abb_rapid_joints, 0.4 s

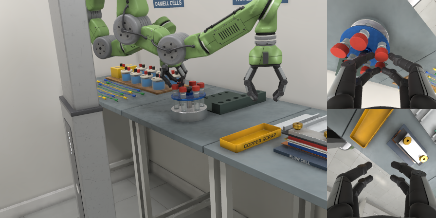R joints 52 -9 63 64 105 165 90, 338 -528 208, 0 0 -100, 79 -61 0, 42, tips 19 -28 146, 18 29 146, -18 29 147, -18 -29 147. L joints -55 -43 66 87 100 146 123, 305 25 155, 25 24 -94, -69 72 0, 28, tips 18 22 147, 18 -22 147, -18 -9 142, -18 7 142. Torso joints 847. Base. Camera -345 -1391 508, 36 89 -29, 91 -40 -8
T_ROB_R: MoveAbsJ [51.9,-8.8,62.9,64.0,104.9,164.7,90.5], vmax, fine, tool0;
T_ROB_R: g_MoveTo 41.9;
T_ROB_R: Set_thumb [18.9,-28.4,146.2];
T_ROB_R: Set_index [18.4,29.5,146.4];
T_ROB_R: Set_middle [-18.4,29.4,146.8];
T_ROB_R: Set_ring [-18.4,-29.3,146.6];
T_ROB_L: MoveAbsJ [-55.3,-43.5,66.2,87.3,99.7,145.9,122.8], vmax, fine, tool0;
T_ROB_L: g_MoveTo 28.1;
T_ROB_L: Set_thumb [18.5,21.7,146.7];
T_ROB_L: Set_index [18.4,-22.4,147.2];
T_ROB_L: Set_middle [-18.4,-8.5,142.4];
T_ROB_L: Set_ring [-18.4,7.3,142.3];
Set_torso [847.1];
Set_base [0.0,0.0,0.0];

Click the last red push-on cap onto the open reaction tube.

T_ROB_R: g_MoveTo 42.2;
T_ROB_R: Set_thumb [18.9,-27.7,146.1];
T_ROB_R: Set_index [18.4,29.5,146.6];
T_ROB_R: Set_middle [-18.4,29.7,147.0];
T_ROB_R: Set_ring [-18.4,-29.0,146.5];
T_ROB_L: MoveAbsJ [-55.4,-43.4,65.7,87.6,100.0,145.6,123.1], vmax, fine, tool0;
T_ROB_L: g_MoveTo 38.9;
T_ROB_L: Set_thumb [18.5,27.5,146.7];
T_ROB_L: Set_index [18.4,-27.9,147.3];
T_ROB_L: Set_middle [-18.4,-20.2,144.9];
T_ROB_L: Set_ring [-18.4,20.0,144.7];
Set_base [0.1,-0.2,0.0];
